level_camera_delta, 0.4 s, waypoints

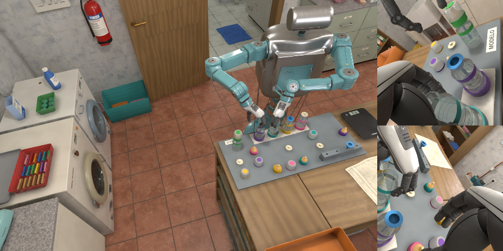R 267 994 827, 0 100 0, 80 0 -60, 48, tips 15 15 124, 21 78 126, 4 78 125. L 403 1074 889, 0 100 0, 51 0 86, 44, tips 15 -16 124, 22 -74 126, 4 -75 125. Base. Camera 2063, -7 76 64, 100 9 0

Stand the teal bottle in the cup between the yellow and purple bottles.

R500500500500500500501t500500500i500500500m500500500 L501517497500500500485t501481497i499512498m500508498
